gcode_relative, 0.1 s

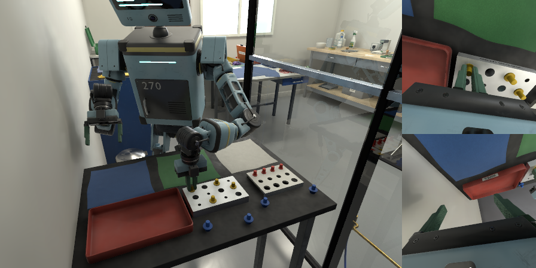R 431 -141 199, 63 22 -75, -33 94 -1, 110. L 472 213 47, 0 0 -100, -51 86 1, 12. Base. Camera 1165 374 629, -88 -15 -45, -17 99 -2

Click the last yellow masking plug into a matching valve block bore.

T2 G91 G1 X-0.1 Y0.0 Z-1.6 A0.0 B0.0 C0.0 S8.5
